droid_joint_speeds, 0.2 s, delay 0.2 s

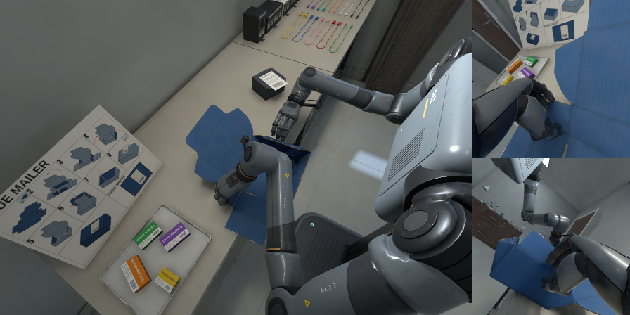R joints -1 27 -2 101 109 -85 -81, 424 -126 879, -1 71 -70, -1 70 71, 30, tips 17 23 124, 26 69 125, 6 70 124, -15 70 121. L joints 19 38 -51 118 10 -103 115, 481 153 854, 0 -18 -98, -57 -81 14, 46, tips 16 -17 124, 27 -80 125, 6 -77 125, -15 -77 121. Torso joints 695. Base. Camera 271 418 1565, 31 -45 -84, -85 -52 -4

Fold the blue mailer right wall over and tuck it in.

[0.01, 0.00, 0.00, -0.01, 0.00, 0.00, 0.00, 0.69, 0.000, 0.000, 0.000, 0.000, 0.000, 0.000, 0.000, 0.000, 0.000, 0.000, 0.000, 0.000, -0.01, 0.01, 0.01, 0.00, 0.00, 0.01, -0.01, 0.56, 0.000, 0.000, 0.000, -0.001, 0.005, 0.001, 0.000, 0.000, 0.000, 0.000, 0.000, 0.000, 0.000, 0.000, 0.000, 0.00]
